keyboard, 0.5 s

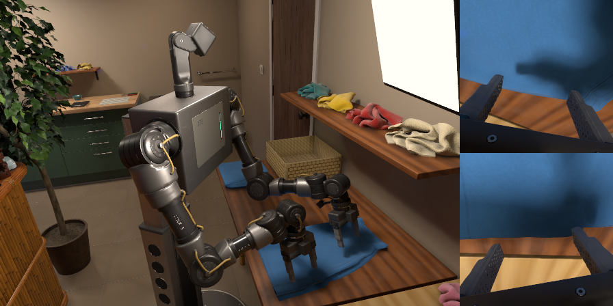R 194 759 746, 17 96 -23, 85 -2 53, 87. L 393 756 889, 19 95 -25, 83 -2 56, 81. Base. Camera 822, -2 40 92, 100 6 0

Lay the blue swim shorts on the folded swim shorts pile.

R> d27 r8 w5 k4 q17 l3 x12 L> a35 r11 w51 k3 q16 l2 x12
